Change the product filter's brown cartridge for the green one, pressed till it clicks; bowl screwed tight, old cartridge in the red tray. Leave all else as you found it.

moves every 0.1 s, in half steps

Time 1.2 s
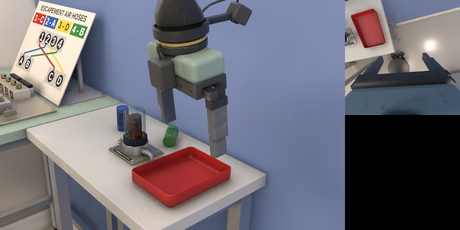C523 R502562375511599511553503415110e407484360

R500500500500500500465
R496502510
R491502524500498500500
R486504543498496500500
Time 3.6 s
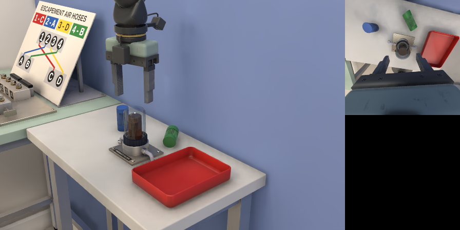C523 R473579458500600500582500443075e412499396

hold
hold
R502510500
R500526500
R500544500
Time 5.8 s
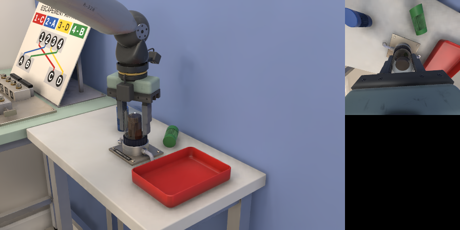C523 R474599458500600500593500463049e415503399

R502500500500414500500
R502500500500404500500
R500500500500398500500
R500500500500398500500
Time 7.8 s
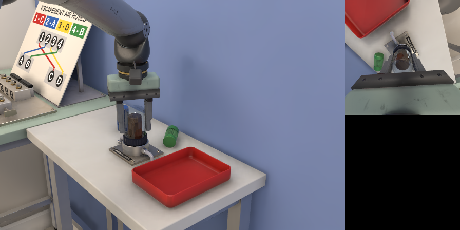C523 R474598458500600500406500466049e438506382

R500496498500398500500
R500496498500398500500
R500496500500398500500
R502496500500398500500e529516483
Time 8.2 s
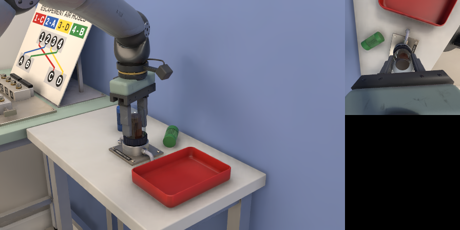C523 R474598458500600500458500409049e443509378

R502496500500400500500
R502496500500400500500
R500496500500398500500
R500496500500398500500
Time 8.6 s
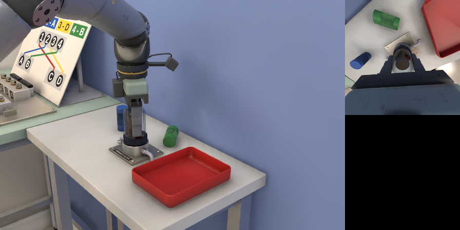C523 R474598458500600500534500406049e449513375

R500496500500398500500
R500496500500398500500e527526483
R500496500500426500500
R500496500500468500500
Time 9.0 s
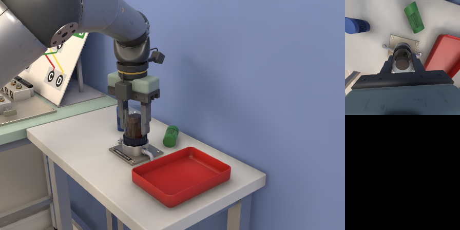C523 R474598458500600500587500450049e455518372

hold
hold
R500500500
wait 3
R500500500500500500511
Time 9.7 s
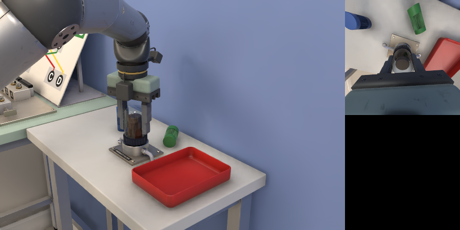C523 R474598458500600500588500453049e455518372

hold
hold
hold
R500500500500506500500
R500498500500540500500
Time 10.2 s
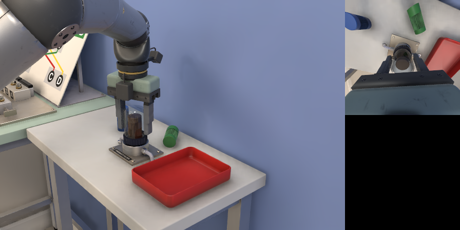C523 R474598458500600500587500451060e455518372

R500496500500580500500
R500496500500600500500
R500498500500604500500
R500500500500604500500
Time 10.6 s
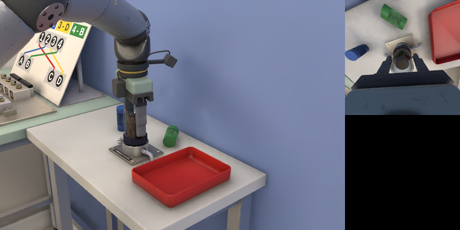C523 R474598458500600500535500406060e449513375

R500500500500602500500
R500500500500602500500e479484513
R500500500500604498500
R500502500500604500500
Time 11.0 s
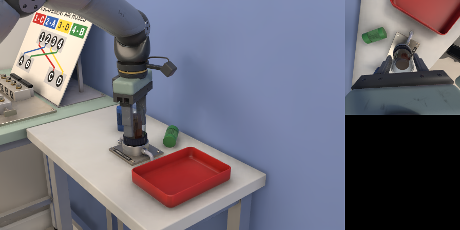C523 R474598458500600500457500410060e444509378

R498500502500602500500
R500500500500602500500
R500498500500602500500
R500500498500604500500
